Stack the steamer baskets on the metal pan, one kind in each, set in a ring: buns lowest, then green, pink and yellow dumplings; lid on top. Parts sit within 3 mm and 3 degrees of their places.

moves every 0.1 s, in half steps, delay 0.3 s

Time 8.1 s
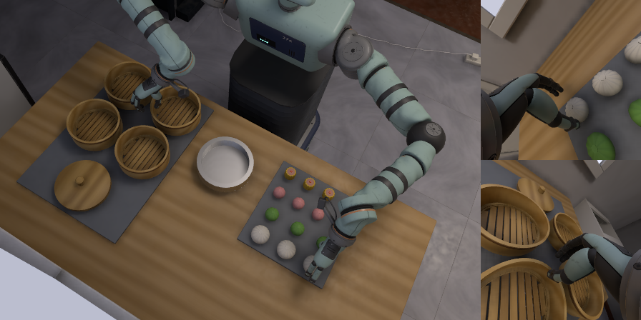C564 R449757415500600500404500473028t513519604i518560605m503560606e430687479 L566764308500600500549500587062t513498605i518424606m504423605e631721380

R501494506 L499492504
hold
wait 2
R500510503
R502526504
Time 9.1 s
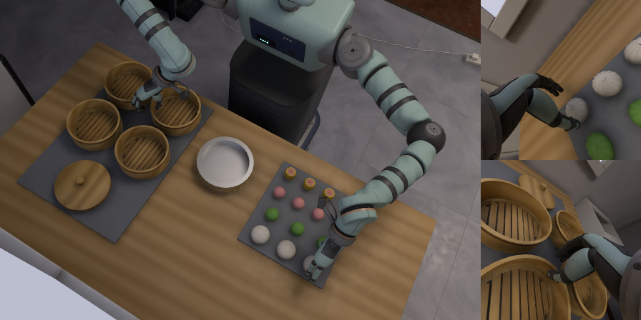C564 R449761416500600500404500473028t513519604i518560605m503560606e430688478 L566763308500600500549500587062t513498605i518424606m504423605e631721380

R500510503
hold
hold
Rt500503500i500497500m500497500
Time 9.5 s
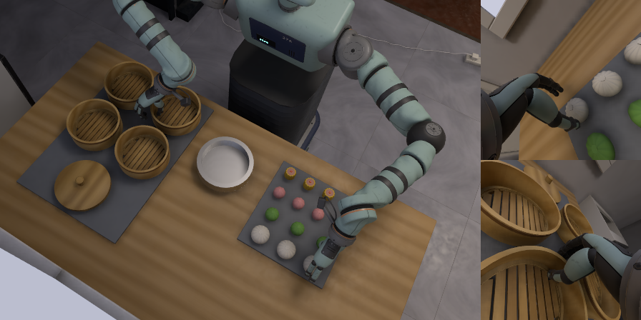C564 R449768416500600500404500472028t513519604i518560605m503560606e429692475 L566763308500600500549500587062t513498605i518424606m504423605e631721380

Rt500505500i500495500m500494500
Ri500495500
Rt500504500i500495500m500494500
Rt500503500i500495500m500494500
Rt499503500i500495500m500494500
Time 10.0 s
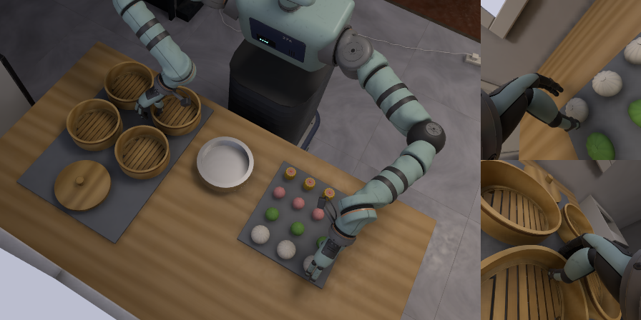C564 R449768416500600500404500472021t513522604i518556605m503556606e429693475 L566763308500600500549500587062t513498605i518424606m504423605e631721380

Rt499504500i500494500m500494500
Rt500504500i500494500m500494500
Rt500504500i500494499m500494499
Rt500504500i500494499
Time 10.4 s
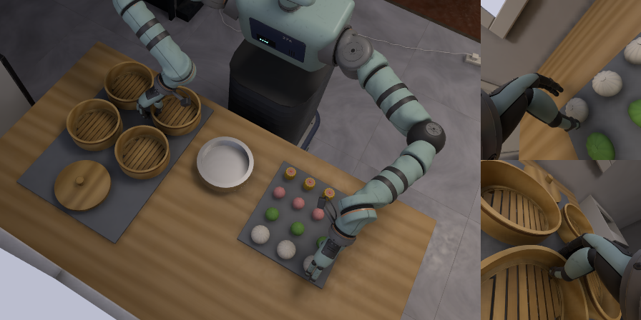C564 R449768416500600500404500472011t513526604i518550606m503549606e429693475 L566763308500600500549500587062t513498605i518424606m504423605e631721380

Rt500504500i500496500m500499499
Rt501508497i499496498m500497498
Rt503523489i498486492m501491495
Rt505535478i498477485m501487492
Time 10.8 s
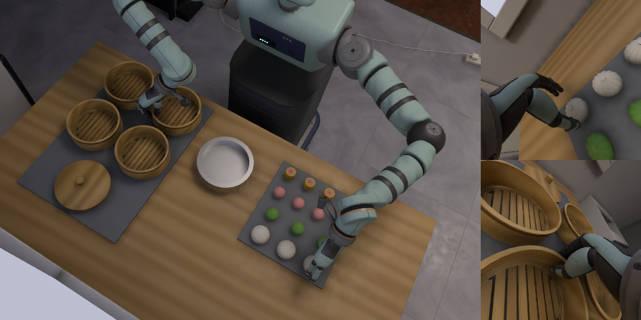C564 R449768416500600500404500472002t513530605i518544605m503544606e429693475 L566763308500600500549500587062t513498605i518424606m504423605e631721380

R500494503t506537476i496476485m501486492
R500472503m500486492
R503446500
R516426487i497475484
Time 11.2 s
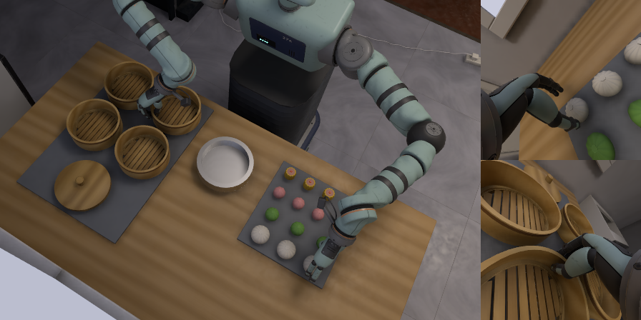C564 R449768416500600500404500472000t513532604i520543604m504543605e429693475 L566763308500600500549500587062t513498605i518424606m504423605e631721380

R531418468
R551432446
R567456430
R574476424
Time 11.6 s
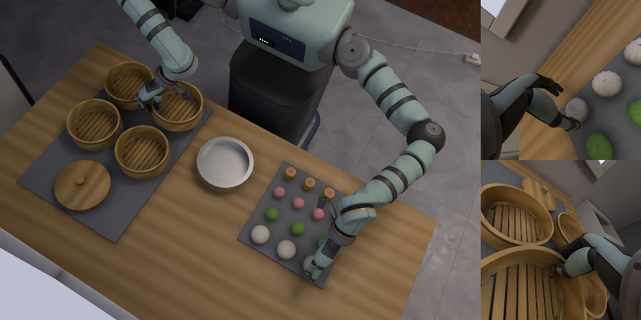C564 R451756414500600500404500472000t513533604i518543605m504542605e431688477 L566763308500600500549500587062t513498605i518424606m504423605e631721380

R576488422
R576496422
R576502425
R571508429
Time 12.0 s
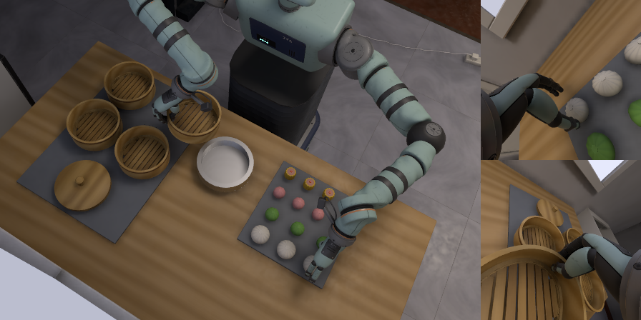C564 R466748398499600501404500473000t513532604i518543604m504542605e443682463 L566764308500600500549500587062t513498605i518424606m504423605e631721380

R564512434
R547512451
R528510471
R512506489
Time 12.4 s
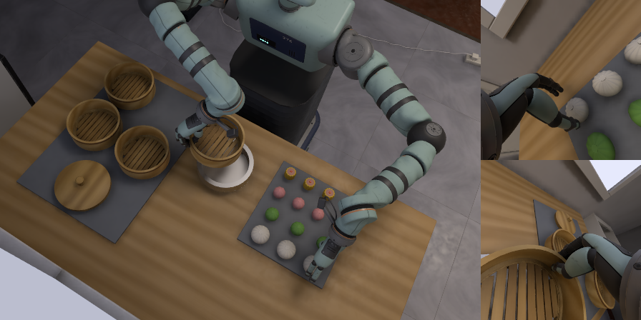C564 R482750381500600501404500473000t513532604i518543604m504542605e459685447 L566764308500600500549500587062t513498605i518424606m504423605e631721380

R503500500
hold
hold
Rt507536476
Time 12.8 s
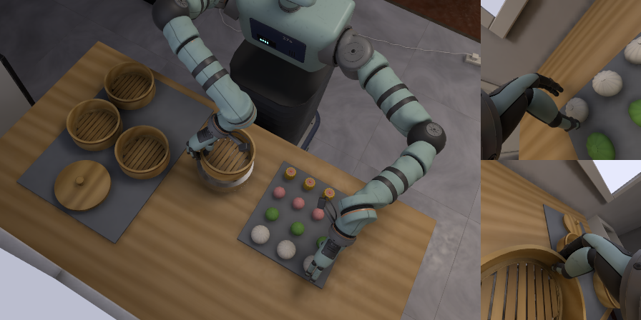C564 R488752375500600500404500473000t513532604i518543604m504542605e468689440 L566763308500600500549500587062t513498605i518424606m504423605e631721380

hold
hold
Rt506536476
hold
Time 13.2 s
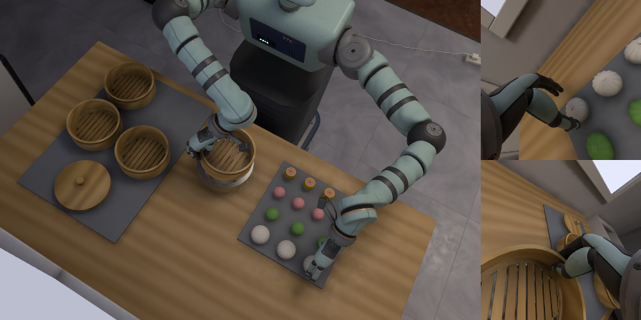C564 R488752375500600500404500472000t514532604i518543605m504542605e468689440 L566764308500600500549500587062t513498605i518424606m504423605e631721380

Rt505536476
hold
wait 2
R497502503499494502500 L499518507
R497508503497488503500 L501540508
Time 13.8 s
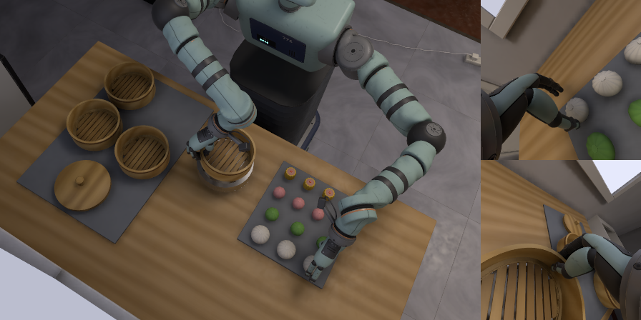C564 R488752375500600500404500472000t513532604i518543605m504542605e468689440 L566763308500600500549500587062t513498605i518424606m504423605e631721380

R497514503497490503500 L499544507
R500520503497494503500 L499534504
R500520503 L500518503
R499516504
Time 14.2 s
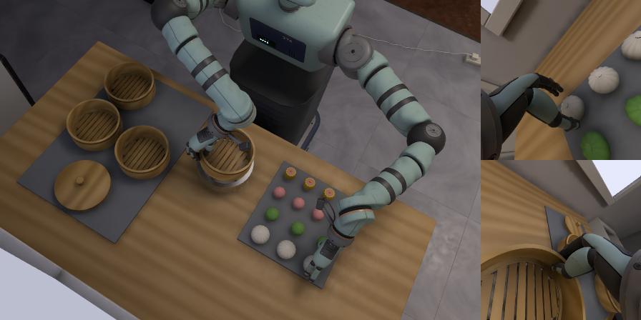C564 R488753375498600499405498468000t513532604i518543605m504542605e467689440 L566768309500600500549500587062t513498605i518424606m504423605e632723380

R497512503501500498500
R497510503
R500506503501500496500
R502506504501500493500
